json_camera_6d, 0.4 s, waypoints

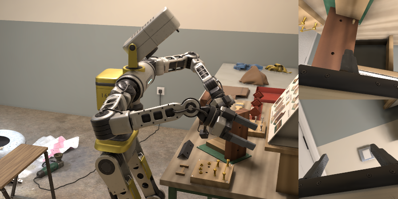R 320 112 1147, 90 42 -11, 30 -42 86, 110. L 401 97 1757, 45 81 -38, 81 -19 55, 0. Base. Camera 1667, 0 -94 -33
{"right": {"position": [0.320, 0.112, 1.147], "rotation": [-0.316, 0.804, 0.503, 0.297, -0.419, 0.858], "gripper": 0.110}, "left": {"position": [0.401, 0.097, 1.757], "rotation": [-0.371, 0.555, 0.744, 0.812, -0.195, 0.550], "gripper": 0.000}, "base": [0.000, 0.000, 0.000]}

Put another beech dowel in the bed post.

{"right": {"position": [0.320, 0.112, 1.147], "rotation": [-0.316, 0.804, 0.503, 0.297, -0.419, 0.858], "gripper": 0.110}, "left": {"position": [0.407, 0.100, 1.749], "rotation": [-0.372, 0.554, 0.745, 0.812, -0.194, 0.550], "gripper": 0.000}, "base": [0.000, 0.000, 0.000]}
